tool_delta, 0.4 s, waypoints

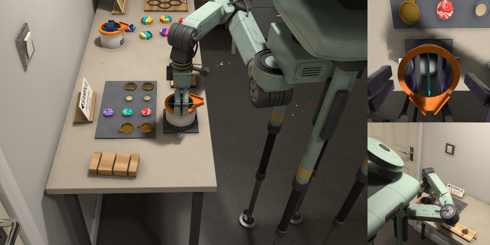R 10 799 944, 0 100 0, -2 0 100, 120. Base. Camera 886, 2 69 73, 100 -2 0

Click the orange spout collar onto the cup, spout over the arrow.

R484500434500500500500 B500500500
